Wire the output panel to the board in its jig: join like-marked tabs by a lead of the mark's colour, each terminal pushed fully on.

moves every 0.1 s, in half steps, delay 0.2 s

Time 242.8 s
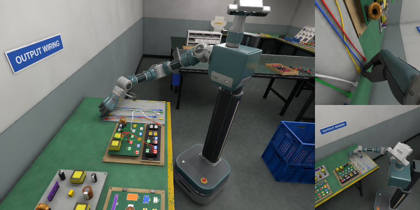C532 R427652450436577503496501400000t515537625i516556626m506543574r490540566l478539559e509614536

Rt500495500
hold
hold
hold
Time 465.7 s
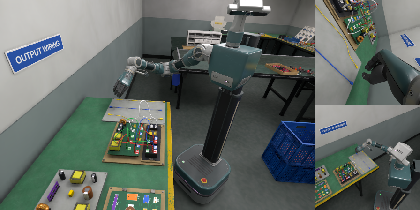C532 R448630476448584487506488401011t516533624i516560625m504559625r488560622l473562609e526618556

R488514575512508516500e537508525
R492510565510508513500e534504521
R493506553510506510500e525502516
R498504540508504507500e517500512
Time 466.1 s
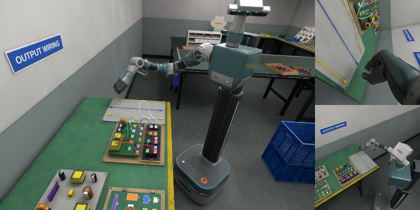C532 R444633493438579497500497400011t516533624i516560625m504559625r488560622l473562609e535620562

R500502523505504504500
R502500509
hold
hold
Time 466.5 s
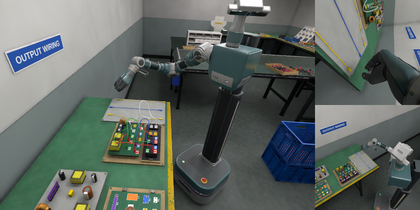C532 R443634499436577502498501400011t516533624i516560625m504559625r488560622l473562609e537620563

R503510500t499502500i500499500m501493493r500491493l502492496
R503522500m502481465r502476465l508476474
R504528499t500510497i501491497m502486451r502482446l506479452
R504528499t500502500i500500501
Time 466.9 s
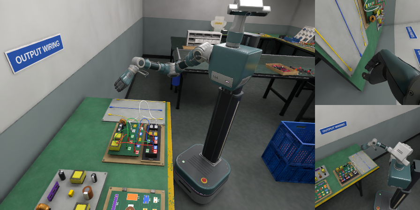C532 R443636499436577502498501400004t515534624i516558625m505549613r489547610l476549601e538621563

R504528499t501504499i501498499
R503528498t502512496i502489496m500500495r500501495l500501495
R502528499t500501500i500499500m500500499r500501499
R503526500t501508498i501493498m500500497r500501498l500501498
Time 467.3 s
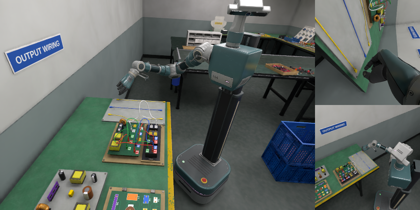C532 R443643499436577502498501400000t516541623i517553623m506544575r490540566l479539560e540623562

R504514499t500501500i500499500m500500497r500500497l501500497
Rt499498501i499503501m500500501r500500501l500501500
Rt499496501m500500502l500500501
Rr500500502
